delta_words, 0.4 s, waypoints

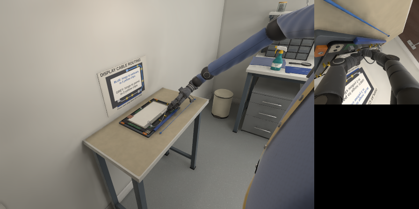R 62 595 927, -74 45 -49, 20 -56 -81, 13, tips 0 -17 180, 15 -4 169, -15 40 178. Base. Camera 1468, -3 52 85, 100 5 0

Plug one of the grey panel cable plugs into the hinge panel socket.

R right 0 tipaway 0 close 13t500509497i500492497m500500500 B500500500
